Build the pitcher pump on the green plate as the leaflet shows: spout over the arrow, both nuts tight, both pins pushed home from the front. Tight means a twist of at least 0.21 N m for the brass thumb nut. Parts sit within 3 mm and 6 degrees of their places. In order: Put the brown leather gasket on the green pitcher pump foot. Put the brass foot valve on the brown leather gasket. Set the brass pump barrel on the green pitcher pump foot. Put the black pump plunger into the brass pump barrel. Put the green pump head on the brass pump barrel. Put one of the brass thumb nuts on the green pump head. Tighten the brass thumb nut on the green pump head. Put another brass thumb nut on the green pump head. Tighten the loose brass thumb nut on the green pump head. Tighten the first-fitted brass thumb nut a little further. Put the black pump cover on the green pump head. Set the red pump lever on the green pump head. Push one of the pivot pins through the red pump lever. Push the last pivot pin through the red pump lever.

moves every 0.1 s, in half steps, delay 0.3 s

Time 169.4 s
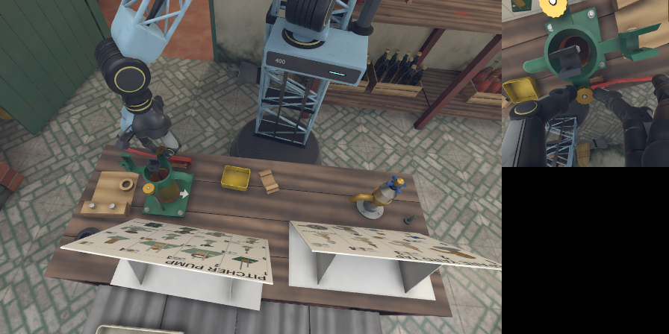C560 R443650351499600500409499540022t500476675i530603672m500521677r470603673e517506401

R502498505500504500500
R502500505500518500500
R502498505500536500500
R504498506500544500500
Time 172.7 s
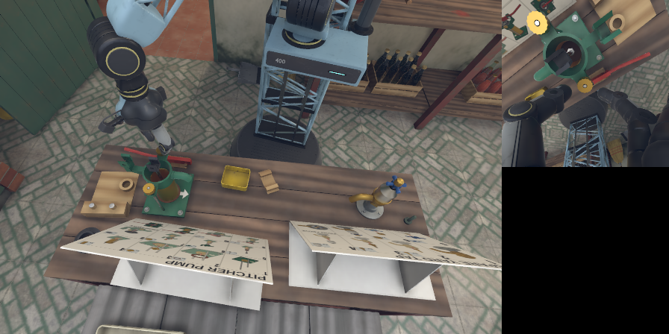C560 R443638350498600498425500566045t500464676i530624657m500533678r470624657e523502404

R429484430487486509500
R422498423487486509500
R419506423486486511500
R421516424484486510500
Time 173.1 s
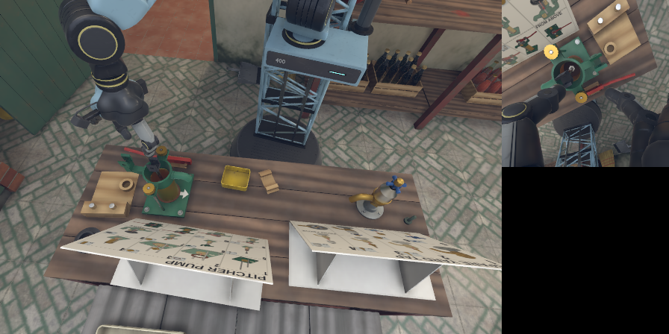C560 R432630339493599490419500559062t500456676i530624657m500542678r470624657e519504403

R424528428484486510500
R426542431482486509500
R430556433482484509500
R431566436482486509500
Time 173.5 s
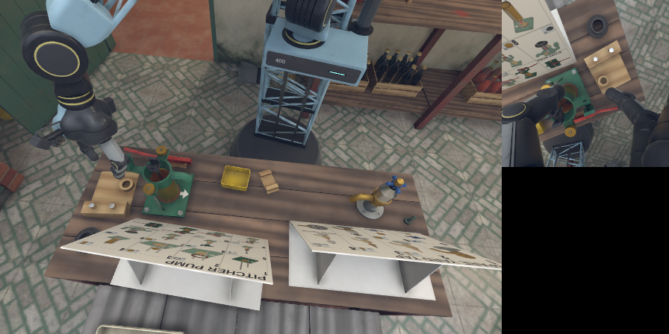C560 R416633324488597480414500551063t500456676i530624657m500542678r470624657e508513397

R433570437482486509500
R436574438482486509500
R439574442482486509500
R444580451481486507500
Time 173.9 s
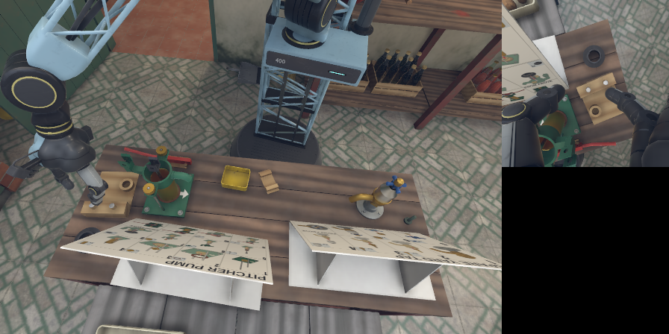C560 R402645310486594469409500541063t500456676i530624657m500542678r470624657e494526393

R455588460481486507500
R469592476481488507500
R484586488484488506500
R494570495487492505500
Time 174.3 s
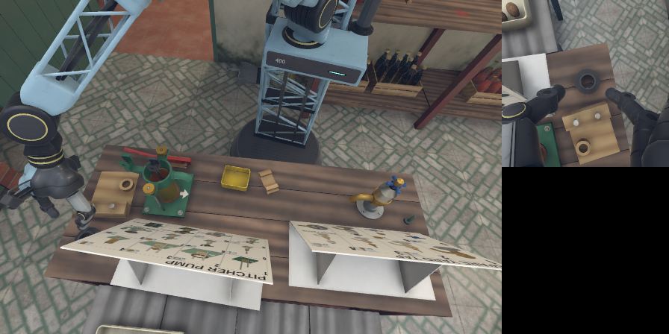C560 R391661300486590458405500532063t500456676i530624657m500542678r470624657e479541392

R498550499491494505500
R502530501
R502512501497498501500
hold
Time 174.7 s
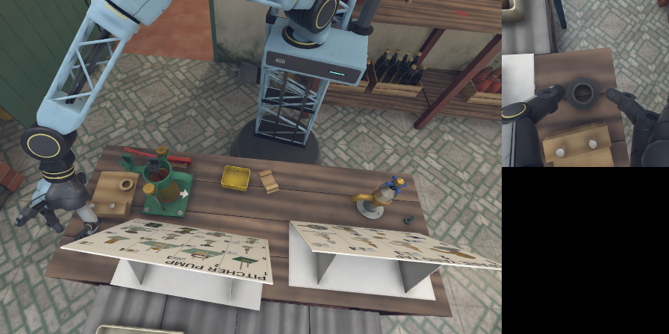C560 R389675298486586450403499525063t500456676i530624657m500542678r470624657e470550396

hold
hold
R502514501m500499500
R502530501499500497500
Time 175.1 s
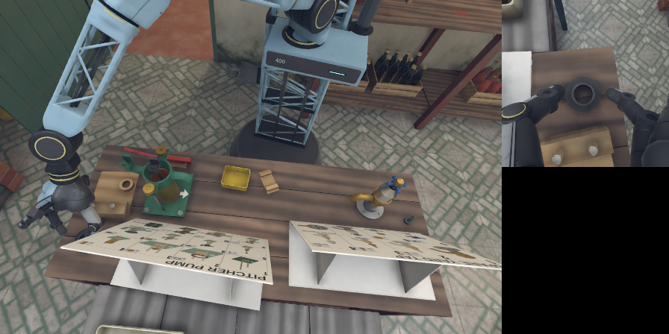C560 R389676298486585449403499525063t500456676i530624657m500542678r470624657e468551397

R502548501
R502552501
R503542499
R503528499
R500512500
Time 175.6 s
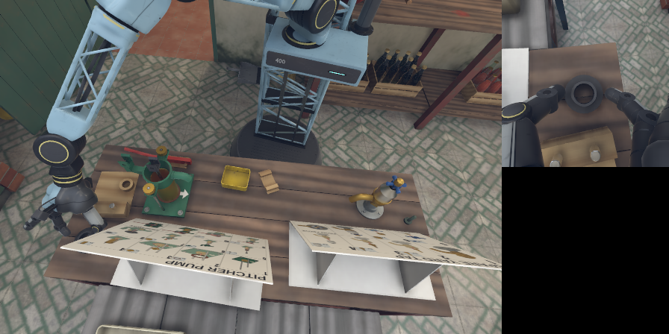C560 R389683298487585449403501525063t500456676i530624657m500542678r470624657e466556396

hold
Rt500501500
Rm500498500
Rm500494500
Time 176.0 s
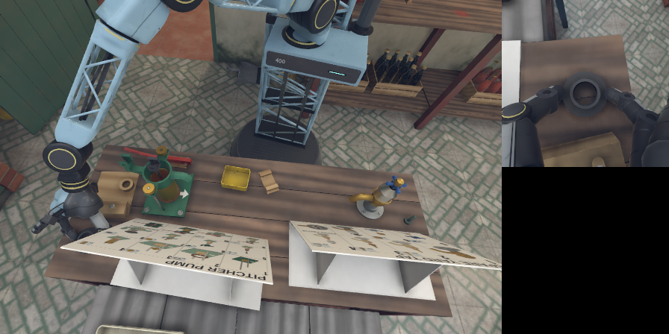C560 R389688298487585448403500525063t500456676i530624657m500542678r470624657e464558396

Rm500491500
Rm500488500
Rm500487500
Rt500504499m500495498
Rt500511498i500495504m500488496r500495504
Rt500516497i500493506m500480494r500493506
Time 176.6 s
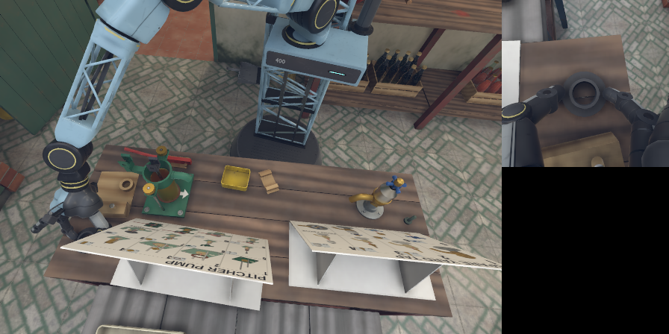C560 R389687298487585448403500525056t500456676i530624657m500536679r470624657e465558396

Rt500515497i500492506m500478494r500492506
Ri500492506r500492506
Ri500492506r500492506
Ri500492505r500492505
